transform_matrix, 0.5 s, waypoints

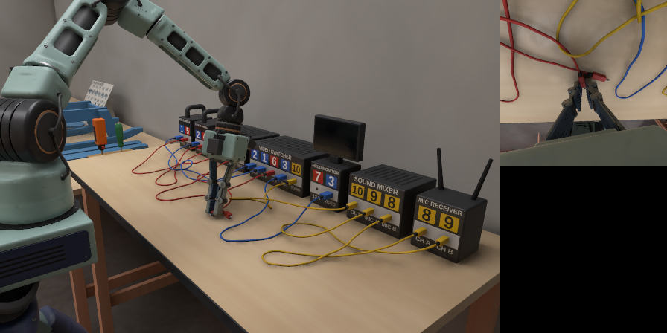R 423 25 24, -29 -9 -95, 33 -95 -1, 11. Base. Camera -70 -751 415, 59 75 -30, 79 -61 0
matrix: 0.902 0.325 -0.285 0.423 0.312 -0.946 -0.092 0.025 -0.300 -0.006 -0.954 0.024; gripper: 0.011
base: 0.000 0.000 0.000

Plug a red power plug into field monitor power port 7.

matrix: 0.902 0.326 -0.285 0.428 0.312 -0.946 -0.092 0.027 -0.299 -0.006 -0.954 0.024; gripper: 0.026
